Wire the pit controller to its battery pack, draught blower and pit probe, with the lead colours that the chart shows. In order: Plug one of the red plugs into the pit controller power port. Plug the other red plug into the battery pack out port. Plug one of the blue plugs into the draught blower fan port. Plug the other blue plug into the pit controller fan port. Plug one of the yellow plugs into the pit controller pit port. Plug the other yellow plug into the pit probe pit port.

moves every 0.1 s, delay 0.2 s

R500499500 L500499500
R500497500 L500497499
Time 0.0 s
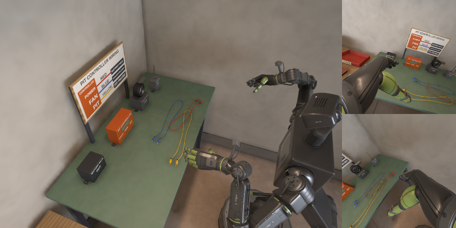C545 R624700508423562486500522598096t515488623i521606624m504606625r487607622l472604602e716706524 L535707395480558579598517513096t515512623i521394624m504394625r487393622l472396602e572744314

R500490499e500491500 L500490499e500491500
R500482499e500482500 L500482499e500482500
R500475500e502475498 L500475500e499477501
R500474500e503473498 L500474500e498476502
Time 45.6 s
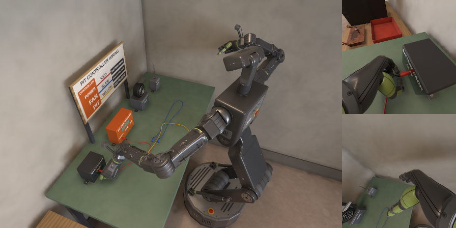C545 R585681580422562506525522594096t515488623i521606624m504606625r487607622l472604602e678687571 L409781410458585531534483593006t517468606i518438608m506457574r490460565l479461558e495709378

hold
hold
L501499501
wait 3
Rm500499500
Ri498500500m500485500r500492501l500499501
Ri496500500m500453485r500462496l502480507
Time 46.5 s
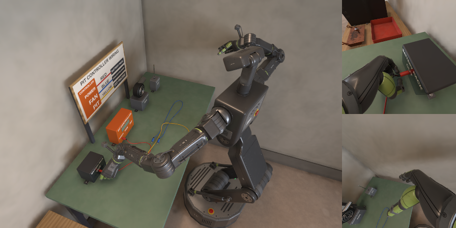C545 R585681580422562506525522594096t515488623i521606624m504606625r487607622l472604602e678687571 L409781410458585531534483593006t517468606i518438608m506457574r490460566l478461559e495709378

Ri495500500m501446465r502438471l505448498
Rm502460454r502448450l507439471
Ri498500500m502484466r503476452l505461452
Rl502488465
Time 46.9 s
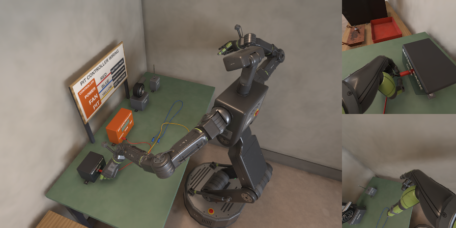C545 R585681580422562506525522594076t515488623i517605624m505553600r488551604l475563606e678687571 L409781410458585531534483593006t517468606i518438608m506457574r490460566l478461559e495709378

Rm501499495l500500484
hold
Rm500500499r500500499l500501497 L504493499t500504501i499496500
L510483496
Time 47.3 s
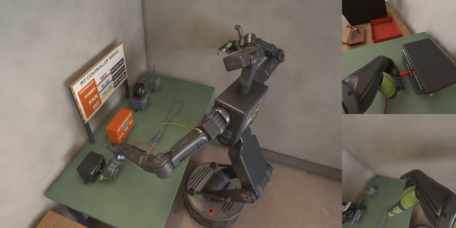C545 R585681580422562506525522594072t515488623i515605624m506544575r490540567l478538562e678687571 L409781410458585531534483593006t517468606i518438608m506457574r490460566l478461559e495709378

L517474495t500503500
L522468497501502501500
L524467505502505501500
L525468516504509502500
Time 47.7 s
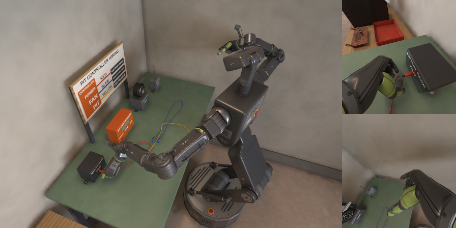C545 R585681580422562506525522594072t515488623i515606624m506544574r490540566l478539560e678687571 L414773409458585531534483592012t517472606i517434608m506456574r490460566l478461559e497703374

L524472528506512503500
L523476535507515503500
L522478539507516503500
L521478539507516503500
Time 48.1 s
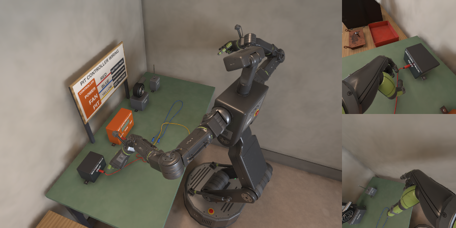C545 R585681580422562506525522594072t515488623i515606624m506544574r490540566l478539560e678687571 L425760418460581543548479585012t517472606i517434608m506456574r490460566l478461559e504691368

L521478539508517503500
L522478539508517503500
L522478539507516503500
L521478540507516503500
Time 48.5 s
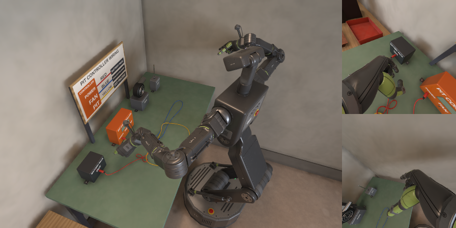C545 R585681580422562506525522594072t515488623i515606624m506544574r490540566l478539560e678687571 L435750436469574560568473568012t517472606i517434608m506456574r490460566l478461559e507686366

L520478540508516503500
L521479539508517503500
L521479539508517503500
L521478540507516504500
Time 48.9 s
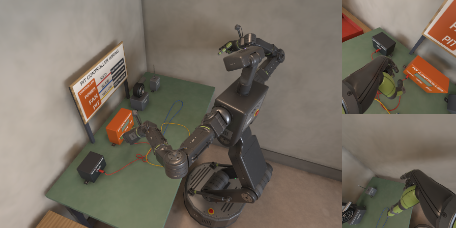C545 R585681580422562506525522594072t515488623i515606624m506544574r490540566l478539560e678687571 L444741454482565574584471546012t517472606i517434608m506456574r490460566l478461559e508686365

L521478540507516504500
L520479539507516503500
L518481535507514503500
L515483530506512502500
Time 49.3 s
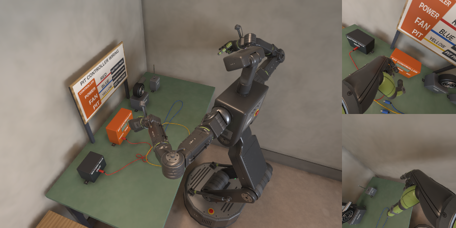C545 R585681580422562506525522594072t515488623i515606624m506544574r490540566l478539560e678687571 L454731472499556583594472521012t517472606i517434608m506456574r490460566l478461559e505689367

L512487524505510502500
L509490517503507502500
L506493510502504501500
L503497504501502500500
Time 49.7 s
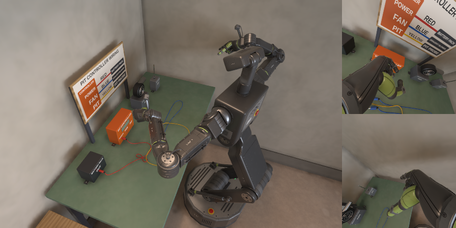C545 R585681580422562506525522594072t515488623i515606624m506544574r490540566l478539560e678687571 L461725484511550586597474502012t517472606i517434608m506456574r490460566l478461559e500695370

hold
hold
hold
hold
L500499500
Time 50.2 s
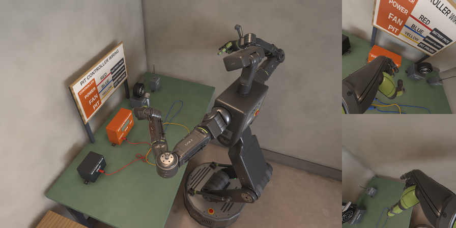C545 R585681580422562506525522594072t515488623i515606624m506544574r490540566l478539560e678687571 L462724486514549586597474499012t517472606i517434608m506456574r490460566l478461559e499697372

hold
R499500499499500501500
R496501497497498502500
R492503494494497504500
R488504490491495506500
R485505486487494508500
R481505483483493510500
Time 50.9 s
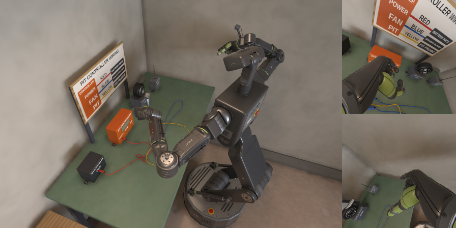C545 R583682578420560501522527594072t515488623i515606624m506544574r490540566l478539560e677688572 L462724486514549586597474499012t517472606i517434608m506456574r490460566l478461559e499697372

R479504479479492512500
R477501475475491514500
R477497471471491515500
R477492469466491516500e493517507
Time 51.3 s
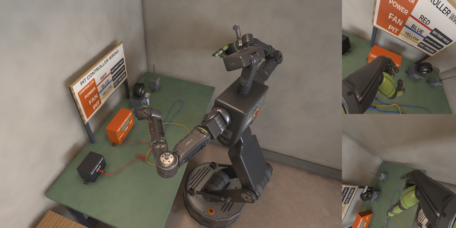C545 R575683570413545479506552585072t515488623i515606624m506544574r490540566l478539560e676691573 L462724486514549586597474499012t517472606i517434608m506456574r490460566l478461559e499697372

R479486470462491516500e489521508
R481480472458492516500e489522507
R483473476453492516500e489522506
R485467483448493515500e488524506 L500499500
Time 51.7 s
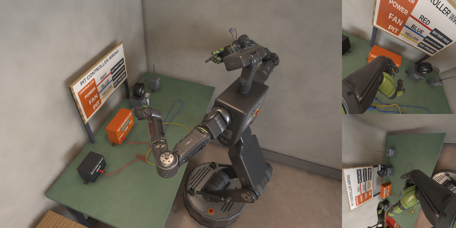C545 R564679556411506455480585549072t515488623i515606624m506544574r490540566l478539560e673698576 L462724486514549586597474499012t517472606i517434608m506456574r490460566l478461559e499696372

R488464493444494514500e486526505
R490464504442494512500e486526504
R490466517439494510500e486525503
R490471530436494507500e483526503
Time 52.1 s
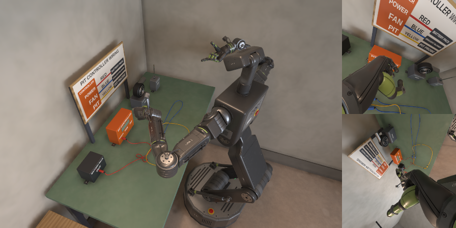C545 R558664550421451464458587475072t515488623i515606624m506544574r490540566l478539560e668707578 L462724486514549586597474499012t517472606i517434608m506456574r490460566l478461559e499697372

R488482541434494505500e482527501
R485495549433494503500
R481509552434494500500
R477525552434494498500
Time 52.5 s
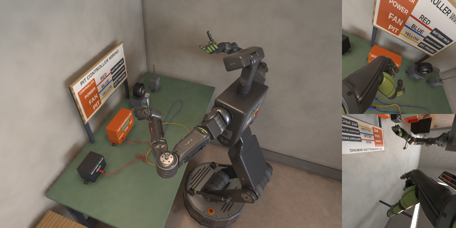C545 R553651564429432518455524414072t515488623i515606624m506544574r490540566l478539560e661718579 L462724486514549586597474499012t517472606i517434608m506456574r490460566l478461559e499697372

R475540548435495496500
R473554541437496494500
R472564530439497492500e481522496
R472572518441498490500e480521496
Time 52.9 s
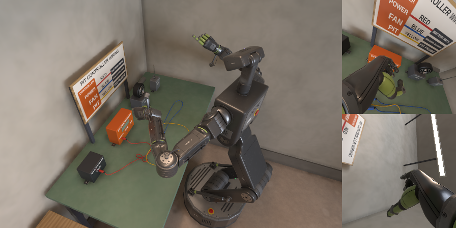C545 R543664589424477561462439430072t515488623i515606624m506544574r490540566l478539560e653728579 L462724486514549586597474499012t517472606i517434608m506456574r490460566l478461559e499696372

R475576505445498487500e482518495
R479576493449498486500e483516495
R483574482453499485500e484515495
R488569474458500484500e484513495
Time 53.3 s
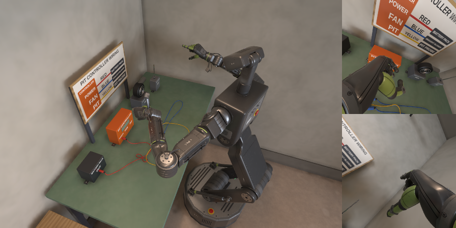C545 R531698597424542549452412500072t515488623i515606624m506544574r490540566l478539560e645737577 L462724486514549586597474499012t517472606i517434608m506456574r490460566l478461559e499697372

R493562469462500483500
R498554467467500483500
R501547466472499483500
R504539467476499484500
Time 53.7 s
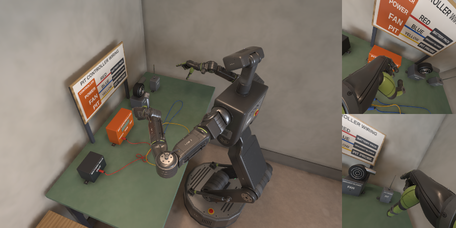C545 R525731585438578507435443551072t515488623i515606624m506544574r490540566l478539560e638743574 L462724486514549586597474499012t517472606i517434608m506456574r490460566l478461559e499697372

R505531470480499486500
R506524474485499488500
R506518479489499490500
R505512485492500493500
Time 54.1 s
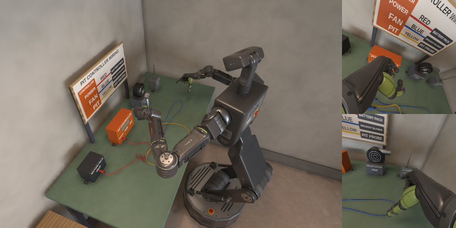C545 R526748571455587478426478564072t515488623i515606624m506544574r490540566l478539560e634747572 L462724486514549586597474499012t517472606i517434608m506456574r490460566l478461559e499697372

R503506491495500496500
R502502496
hold
R502499501500500500500
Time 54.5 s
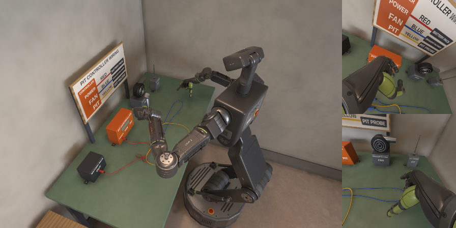C545 R528756561467587463424500565072t515488623i515606624m506544574r490540566l478539560e631749570 L462724486514549586597474499012t517472606i517434608m506456574r490460566l478461559e499697372

hold
hold
hold
hold
R502498500
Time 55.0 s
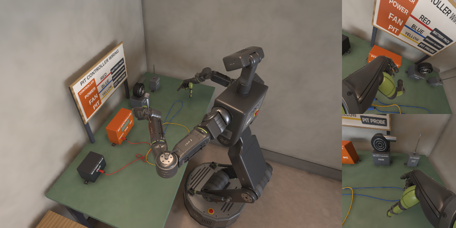C545 R529756561468587462424500565072t515488623i515606624m506544574r490540566l478539560e631749570 L462724486514549586597474499012t517472606i517434608m506456574r490460566l478461559e499697372

hold
R502498500
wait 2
R497509495t500508502i500493502
R493520490t500512502i500489502
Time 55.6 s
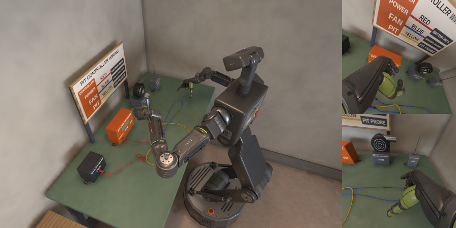C545 R529756561468587462424500565072t515488623i515606624m506544574r490540566l478539560e632749571 L462724486514549586597474499012t517472606i517434608m506456574r490460566l478461559e499697372

R491526487t500512501i500487501
R490528486t500510498i500489495
R492525488t500509493i500490490
R494518491499500501500t500511486i501488483
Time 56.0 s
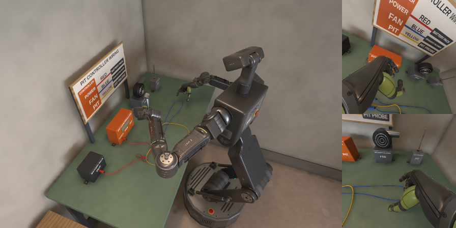C545 R525765557468587462424500565052t515501625i515592626m506544574r490540566l478539560e630752567 L462724486514549586597474499012t517472606i517434608m506456574r490460566l478461559e499697372

R497510495t501510484i501489487
Rt501511489i501490493
Rt501512494i501491498
Rt501510498i501495500
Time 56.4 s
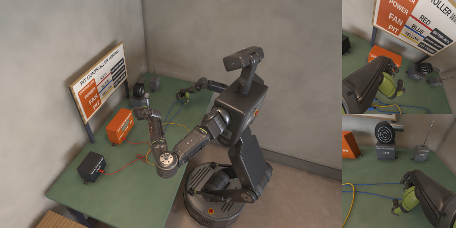C545 R522772554467586461424500565030t516515610i516576608m506544574r490540566l478539560e629757563 L462724486514549586597474499012t517472606i517434608m506456574r490460566l478461559e499697372

Rt500502499i500495500
Rt500499500i500497500
Rt500499500
Rt500503500
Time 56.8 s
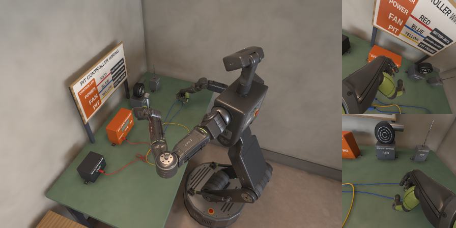C545 R522772554467586462424500565017t517524606i517568608m506544574r490540566l478539560e629757563 L462724486514549586597474499012t517472606i517434608m506456574r490460566l478461559e499697372

Rt500502500 B500500501
Rt500503499i501495498m500500499r500500499l501500499 B499502508
Rt500502500i500499500m499500500r499500500l501500500 B497506520
Rt500504499i500497499m500500499r500500499l500500499 B496511535
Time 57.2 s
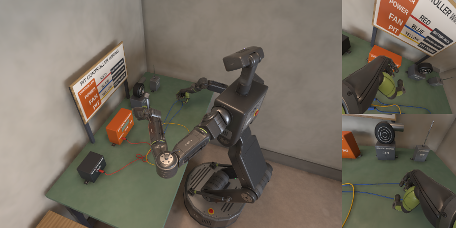C545 R522772554467586461424500565015t517525606i517567608m506544574r490540566l478539560e629757563 L462724486513549586597474500012t517472606i517434608m506456574r490460566l478461559e499697372

R501498497501500500500t500501501i499502501m500500501r500500501l500499500 B494514547
Rl500499500 B493517558
Rl500500501 B492519565
Ri500501500l500501500 B491521570
